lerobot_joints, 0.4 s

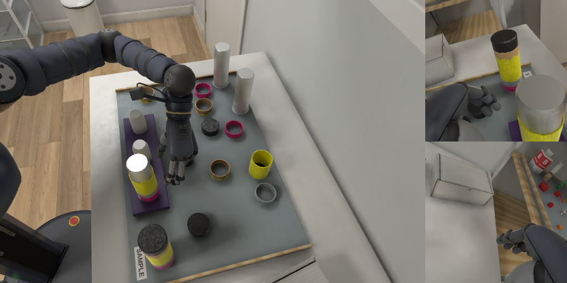R joints 90 57 -68 130 69 -95 68, 465 -197 253, 0 0 -100, 100 0 0, 96, tips 15 -12 123, 21 106 124, 4 106 125, -13 107 122, -28 104 102. L joints 39 66 -34 112 106 -74 -13, 423 227 138, -31 -23 -92, -58 81 -1, 68, tips 15 -5 125, 24 -88 125, 6 -88 125, -10 -41 61, -22 -40 56. Torso joints 625. Base. Camera 604 -95 772, -11 56 -83, 98 22 2
{"right_j1.pos": 90.1, "right_j2.pos": 57.1, "right_j3.pos": -67.7, "right_j4.pos": 129.8, "right_j5.pos": 69.1, "right_j6.pos": -94.8, "right_j7.pos": 68.0, "right_grip.pos": 100, "right_thumb_x.pos": 14.9, "right_thumb_y.pos": -12.0, "right_thumb_z.pos": 123.1, "right_index_x.pos": 21.1, "right_index_y.pos": 105.6, "right_index_z.pos": 124.2, "right_middle_x.pos": 3.9, "right_middle_y.pos": 106.3, "right_middle_z.pos": 125.3, "right_ring_x.pos": -12.5, "right_ring_y.pos": 106.7, "right_ring_z.pos": 121.6, "right_little_x.pos": -28.2, "right_little_y.pos": 104.3, "right_little_z.pos": 102.2, "left_j1.pos": 39.3, "left_j2.pos": 65.8, "left_j3.pos": -34.3, "left_j4.pos": 111.9, "left_j5.pos": 106.3, "left_j6.pos": -73.6, "left_j7.pos": -12.6, "left_grip.pos": 71, "left_thumb_x.pos": 15.1, "left_thumb_y.pos": -4.9, "left_thumb_z.pos": 124.6, "left_index_x.pos": 24.0, "left_index_y.pos": -88.1, "left_index_z.pos": 125.2, "left_middle_x.pos": 6.3, "left_middle_y.pos": -88.2, "left_middle_z.pos": 125.3, "left_ring_x.pos": -10.0, "left_ring_y.pos": -41.1, "left_ring_z.pos": 60.8, "left_little_x.pos": -21.9, "left_little_y.pos": -39.8, "left_little_z.pos": 55.7, "t1.pos": 624.9, "forward.pos": 0.0, "left.pos": 0.0, "turn_left.pos": 0.0}

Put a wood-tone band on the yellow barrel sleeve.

{"right_j1.pos": 90.1, "right_j2.pos": 57.1, "right_j3.pos": -67.7, "right_j4.pos": 129.8, "right_j5.pos": 69.1, "right_j6.pos": -94.8, "right_j7.pos": 68.0, "right_grip.pos": 100, "right_thumb_x.pos": 14.9, "right_thumb_y.pos": -12.0, "right_thumb_z.pos": 123.1, "right_index_x.pos": 21.1, "right_index_y.pos": 105.6, "right_index_z.pos": 124.3, "right_middle_x.pos": 3.9, "right_middle_y.pos": 106.3, "right_middle_z.pos": 125.3, "right_ring_x.pos": -12.6, "right_ring_y.pos": 106.7, "right_ring_z.pos": 121.6, "right_little_x.pos": -28.2, "right_little_y.pos": 104.3, "right_little_z.pos": 102.2, "left_j1.pos": 46.3, "left_j2.pos": 56.3, "left_j3.pos": -37.2, "left_j4.pos": 91.5, "left_j5.pos": 101.3, "left_j6.pos": -83.4, "left_j7.pos": -35.0, "left_grip.pos": 71, "left_thumb_x.pos": 15.2, "left_thumb_y.pos": -4.5, "left_thumb_z.pos": 124.5, "left_index_x.pos": 23.9, "left_index_y.pos": -89.1, "left_index_z.pos": 125.1, "left_middle_x.pos": 6.2, "left_middle_y.pos": -87.8, "left_middle_z.pos": 125.3, "left_ring_x.pos": -9.9, "left_ring_y.pos": -39.8, "left_ring_z.pos": 65.3, "left_little_x.pos": -21.1, "left_little_y.pos": -39.4, "left_little_z.pos": 58.9, "t1.pos": 624.9, "forward.pos": -0.1, "left.pos": 0.0, "turn_left.pos": 0.0}
